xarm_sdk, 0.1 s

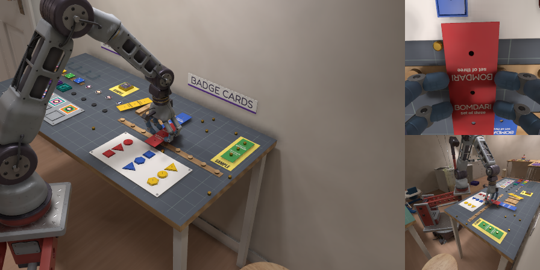R 571 -454 833, 3 -5 -100, 75 67 -1, 46, tips 19 -32 132, 18 31 131, -18 31 131, -18 -31 131. Base. Camera -576 -354 1657, 80 -17 -58, -18 -98 5
arm.set_servo_cartesian([570.5, -454.1, 833.4, -179.4, 3.1, 131.7])
arm.set_gripper_position(313)
arm.move_thumb(18.6, -31.6, 131.9)
arm.move_index(18.4, 30.8, 131.2)
arm.move_middle(-18.4, 30.9, 131.0)
arm.move_ring(-18.4, -30.8, 130.7)
base.move(0.0, 0.0, 0.0)

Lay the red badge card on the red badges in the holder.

arm.set_servo_cartesian([562.0, -397.0, 833.4, -180.1, 2.0, 131.6])
arm.set_gripper_position(211)
arm.move_thumb(18.6, -29.7, 131.3)
arm.move_index(18.4, 27.8, 130.2)
arm.move_middle(-18.4, 27.1, 129.5)
arm.move_ring(-18.4, -27.0, 129.4)
